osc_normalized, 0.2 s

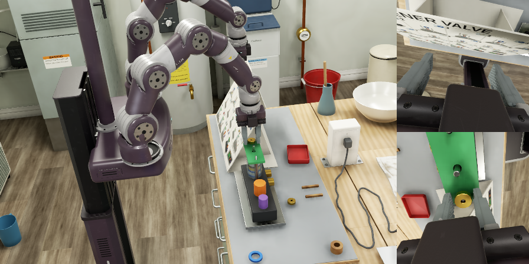R 422 -30 189, 0 0 -100, -100 0 0, 34. L 424 234 314, 0 0 -100, 0 -100 0, 94. Base. Camera 221 -1419 1131, 1 84 -54, 99 -7 -9

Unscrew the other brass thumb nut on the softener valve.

[-0.006, -0.002, 0.000, 0.009, -0.006, -0.645, 0.27, 0.000, 0.000, 0.000, 0.000, 0.000, 0.000, -1.00, 0.000, 0.000, 0.000]
